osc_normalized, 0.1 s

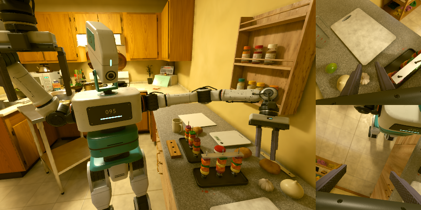R 323 -185 1383, 0 0 -100, 0 100 0, 128. L 529 564 1088, 37 -37 -85, -71 -70 0, 38. Base. Camera 828 -3 1487, -89 32 -33, 35 94 -2

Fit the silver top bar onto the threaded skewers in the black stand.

[0.000, 0.000, 0.000, 0.000, 0.000, 0.000, -1.00, -0.048, 0.081, -0.008, -0.025, -0.033, 0.104, 0.40, 0.000, 0.000, 0.000]
